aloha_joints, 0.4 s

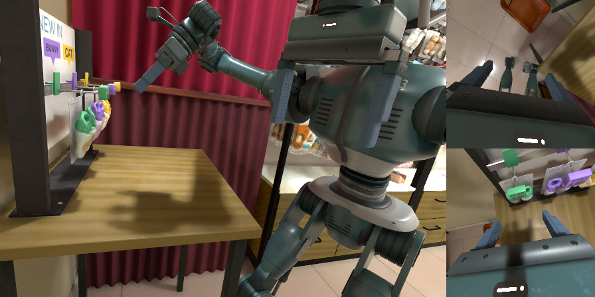R joints 122 63 -102 117 -107 86 72, 499 -311 277, 59 -21 -78, -34 -94 0, 87. L joints 115 28 -90 98 114 -99 72, 417 81 275, 0 0 -100, 0 -100 0, 110. Torso joints 334. Base. Camera 688 231 304, -62 -74 -26, -78 61 14
[2.009, 0.486, -1.568, 1.705, 1.987, -1.720, 1.251, 1.00, 2.127, 1.093, -1.781, 2.036, -1.861, 1.508, 1.263, 0.79, 0.334, 0.000, 0.000, 0.000]

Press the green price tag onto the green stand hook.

[2.009, 0.486, -1.568, 1.704, 1.987, -1.720, 1.251, 1.00, 2.164, 1.126, -1.736, 2.186, -1.812, 1.600, 1.356, 1.00, 0.334, 0.000, 0.000, 0.000]
